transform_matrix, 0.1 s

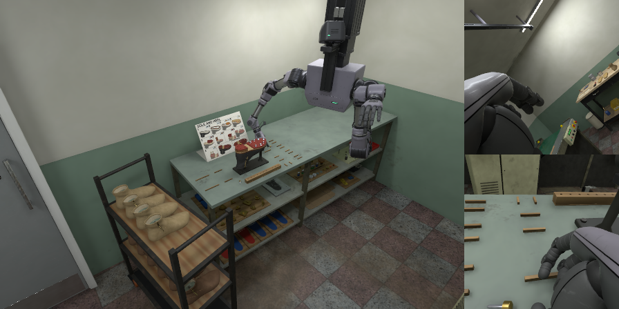R -40 -478 31, -36 28 -89, 72 69 -8, 16, tips 15 25 109, 23 68 109, 5 43 74, -11 40 66, -27 38 60. L 514 339 673, 63 20 -75, -77 -1 -64, 96, tips 15 12 123, 26 -105 124, 5 -106 125, -16 -106 122, -40 -102 103. Base. Camera 1676 587 1232, -65 -54 -54, -63 78 -3
right matrix: -0.593 0.720 -0.361 -0.040 0.670 0.689 0.276 -0.478 0.447 -0.078 -0.891 0.031; gripper: 0.016; thumb: 0.015 0.025 0.109; index: 0.023 0.068 0.109; middle: 0.005 0.043 0.074; ring: -0.011 0.040 0.066; little: -0.027 0.038 0.060
left matrix: 0.140 -0.767 0.626 0.514 -0.979 -0.012 0.205 0.339 -0.150 -0.642 -0.752 0.673; gripper: 0.096; thumb: 0.015 0.012 0.123; index: 0.026 -0.105 0.124; middle: 0.005 -0.106 0.125; ring: -0.016 -0.106 0.122; little: -0.040 -0.102 0.103
base: 0.000 0.000 0.000

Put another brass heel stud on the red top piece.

right matrix: -0.587 0.726 -0.358 -0.055 0.675 0.683 0.279 -0.473 0.447 -0.078 -0.891 0.026; gripper: 0.015; little: -0.027 0.038 0.059
